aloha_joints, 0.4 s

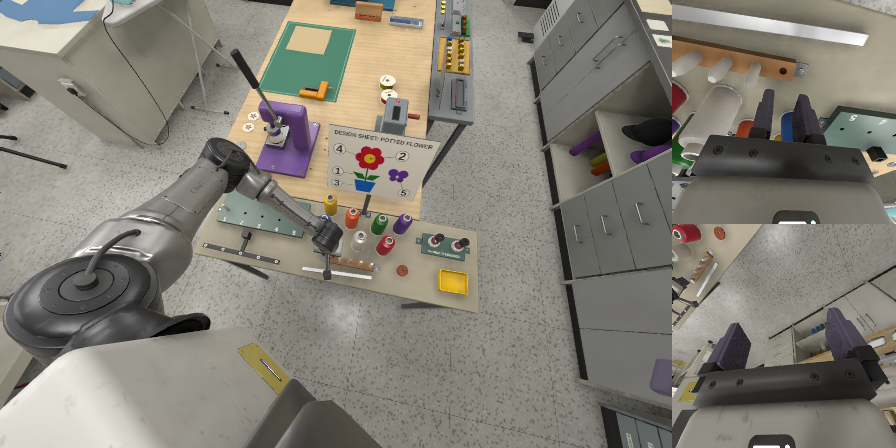R joints 132 71 -113 123 -69 98 -129, 384 -347 603, 0 0 -100, 0 -100 0, 94. L joints 54 40 -109 105 47 -61 109, 346 184 95, 0 0 -100, -46 89 0, 25. Torso joints 670. Base. Head 39 69. Camera 203 35 895, 28 23 -93, 63 -77 0
[0.949, 0.699, -1.905, 1.837, 0.825, -1.070, 1.907, 0.27, 2.308, 1.235, -1.966, 2.150, -1.210, 1.704, -2.251, 1.00, 0.670, 0.000, 0.000, 0.000, 0.685, 1.199]

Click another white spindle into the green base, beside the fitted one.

[0.893, 0.557, -1.882, 1.678, 0.827, -1.054, 1.906, 0.27, 2.309, 1.235, -1.965, 2.149, -1.208, 1.704, -2.251, 1.00, 0.669, 0.000, 0.000, 0.000, 0.684, 1.199]
